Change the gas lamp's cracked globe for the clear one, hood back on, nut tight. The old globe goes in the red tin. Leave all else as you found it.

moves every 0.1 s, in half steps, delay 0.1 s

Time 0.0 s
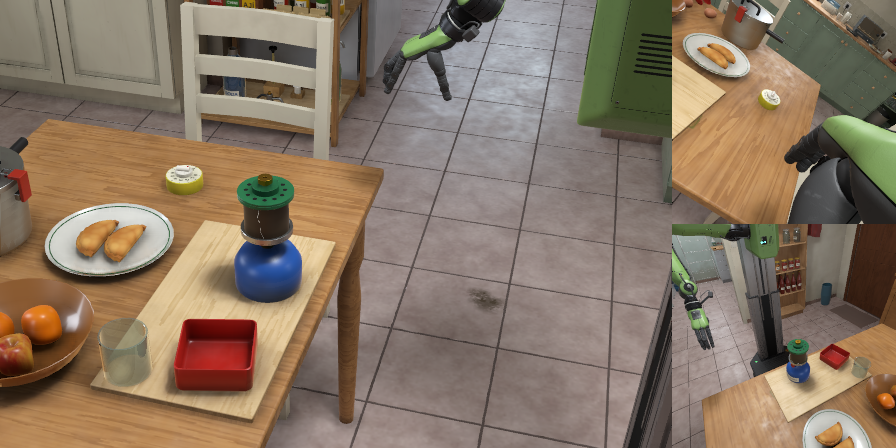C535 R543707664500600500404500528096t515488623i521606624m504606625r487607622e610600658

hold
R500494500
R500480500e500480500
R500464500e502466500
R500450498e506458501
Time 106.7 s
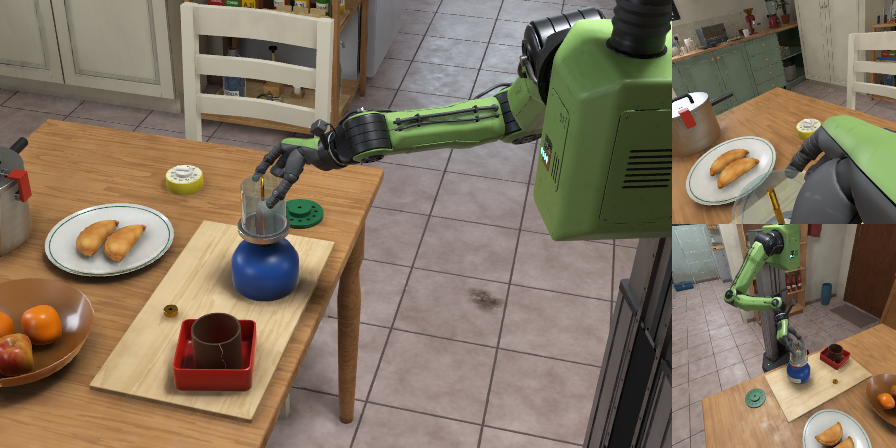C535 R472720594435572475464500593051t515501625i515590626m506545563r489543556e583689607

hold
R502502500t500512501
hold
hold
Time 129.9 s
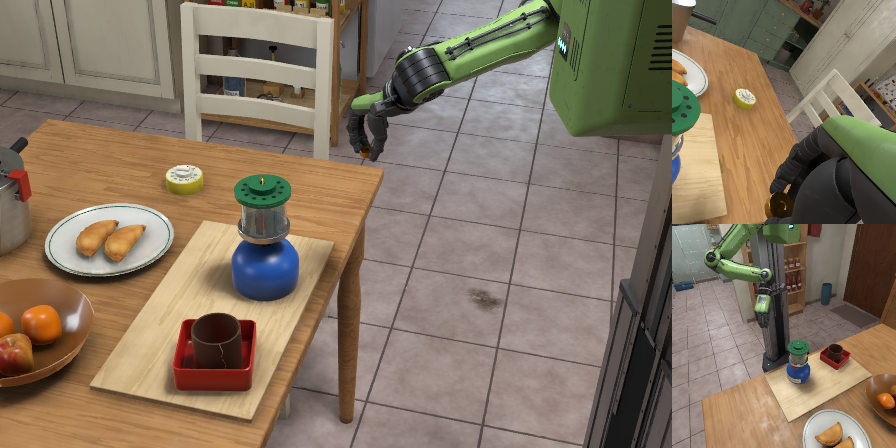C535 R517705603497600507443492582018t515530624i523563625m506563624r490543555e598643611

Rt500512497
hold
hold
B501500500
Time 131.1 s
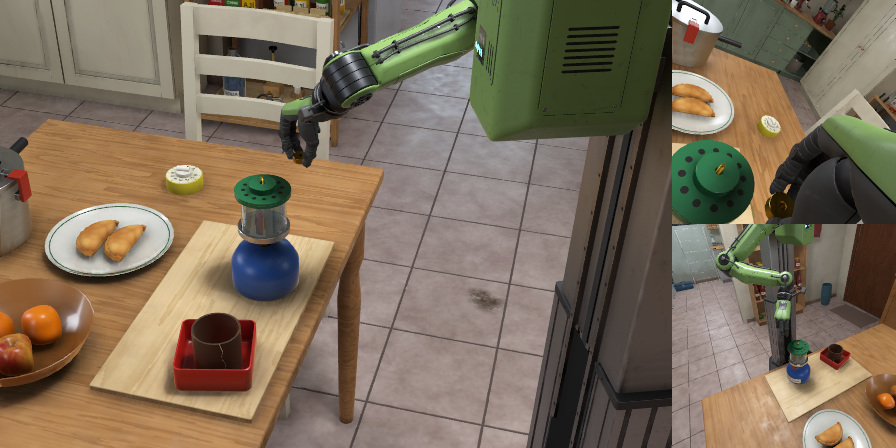C535 R481705595497600508439492579018t514530624i523563625m506563624r490543555e559643607

B526500506
hold
hold
R510496500500500502500
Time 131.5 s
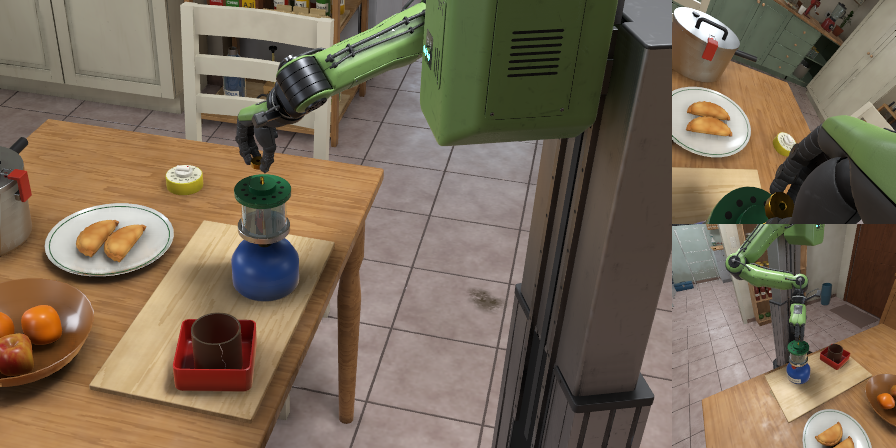C535 R470705592497600508438492578018t514530624i523563625m506563624r490543555e551643606

hold
hold
hold
R496500499
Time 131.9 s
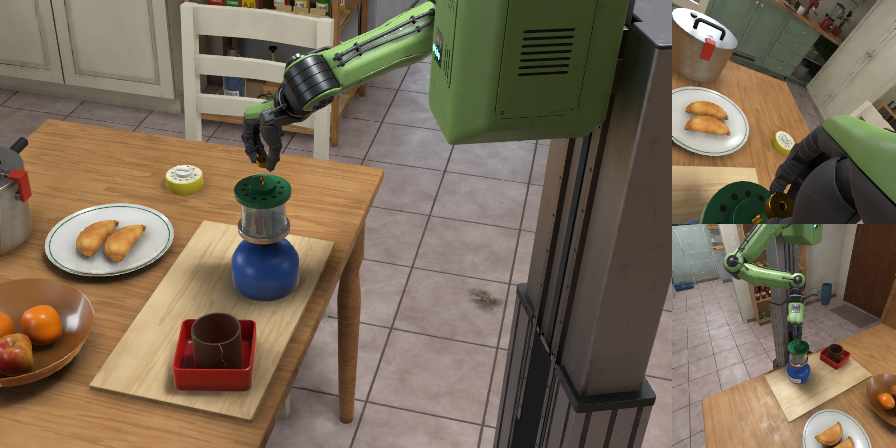C535 R472705592497600507438492578018t514530624i523563625m506563624r490543555e552643607

hold
hold
hold
R500510500498500500500
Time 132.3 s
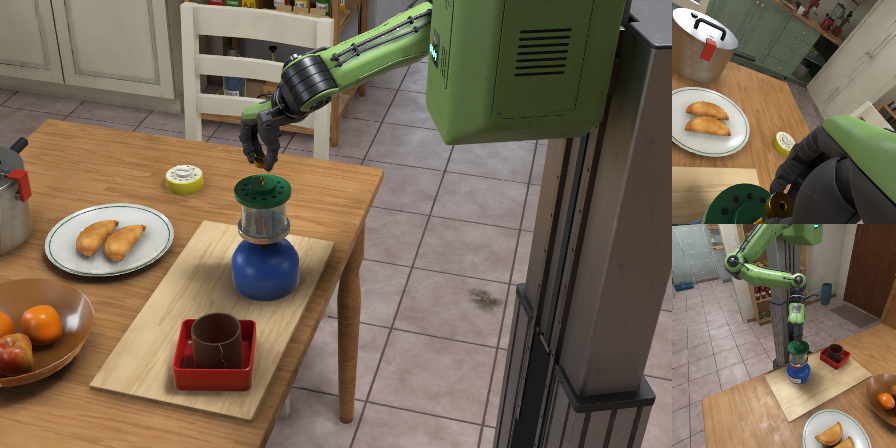C535 R472705592496600507438492578018t514530624i523563625m506563624r490543555e552643606

R500522498496500501500
R502522499496500501500
R502516500496500499500
R500510500
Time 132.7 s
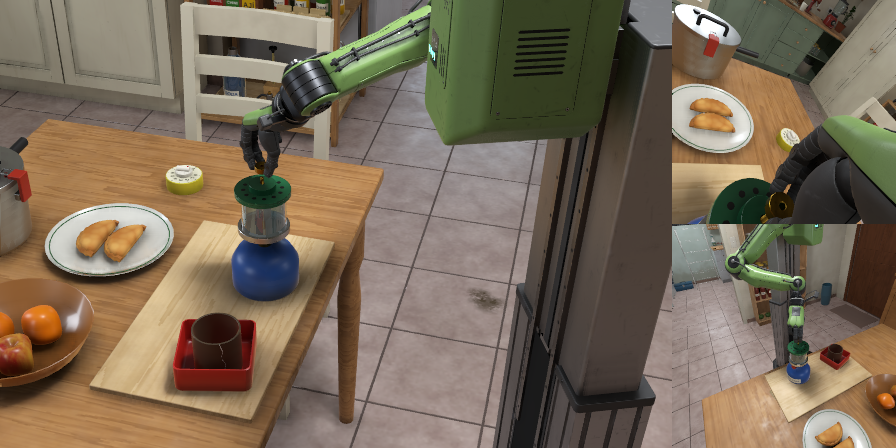C535 R472708592497600505438494578018t514530624i523563625m506563624r490543555e553644605

hold
hold
hold
R500504500
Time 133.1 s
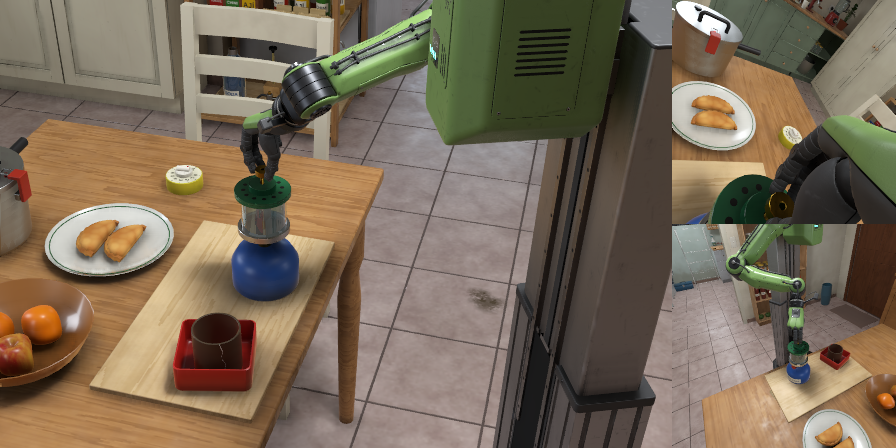C535 R471710592497600504438495578018t514530624i523563625m506563624r490543555e553645605

R500510500498502500500
R500512500
R500512498498500500500
hold
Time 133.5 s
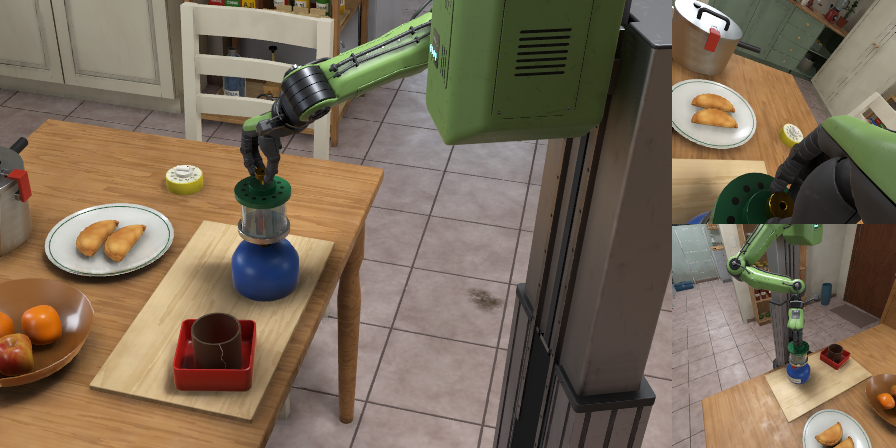C535 R471711592497600503438496579018t514530624i523563625m505563624r490543555e554646603

hold
R500500498t501510497i499491497m501494498
hold
R500498498500504498500
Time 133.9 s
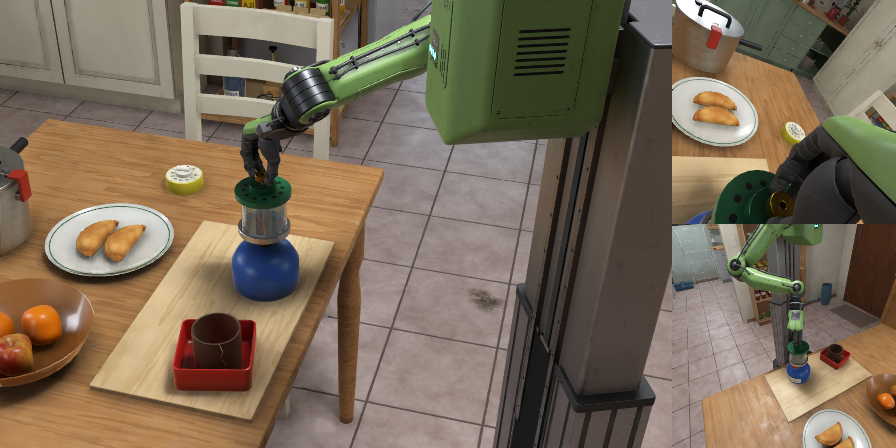C535 R471712592497600503438496578018t514531624i524563625m506564624r490543555e554647603

R498498500500520498500
R498498500499540498500
R498498500497564497500
R498498500494582499500
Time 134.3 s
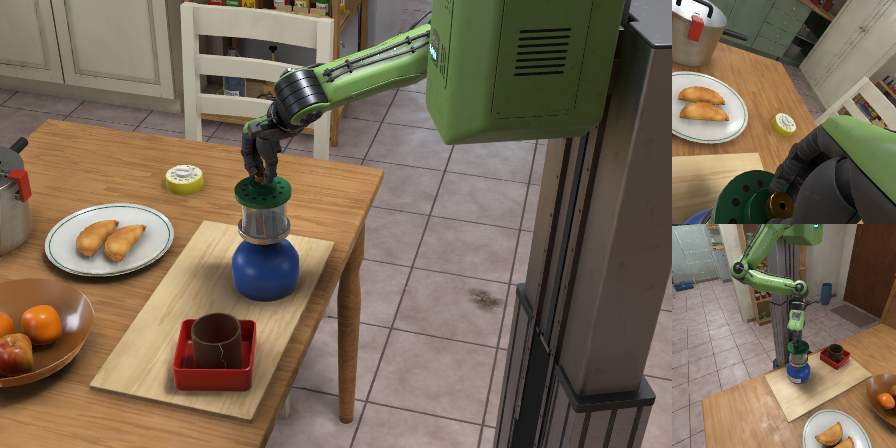C535 R471712592499600502456498590018t513530624i524562625m507564625r490543555e550655596

R500498500495588503500t503511497i498493498
R500498500498586508500
R502498499501570513500
R504498499503550515500t503509498i499494498m499495498
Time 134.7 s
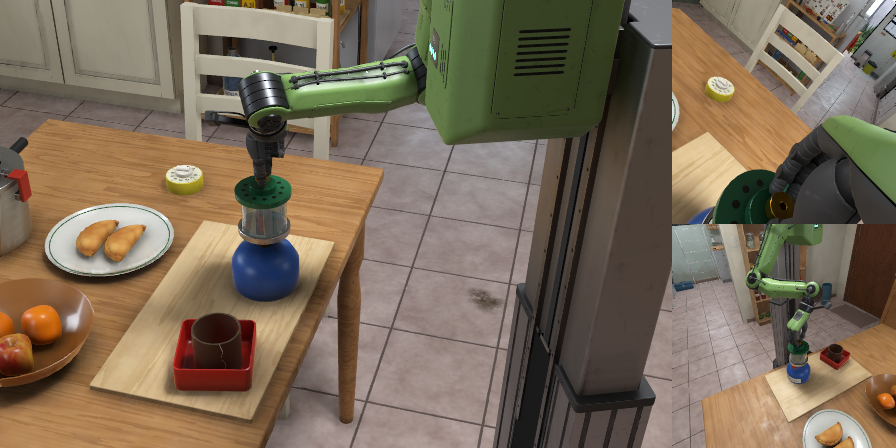C535 R471712592496600500516501599018t513530624i523563625m507564625r490543555e540664587

R502500500502526511500t501503499i500498499m500498499
R500500500501504502500t499499500i500501500m500501500
R498498500498478491500t499498500i500502500m501503500
R496498499497454485500t499497500i500503500m500504500
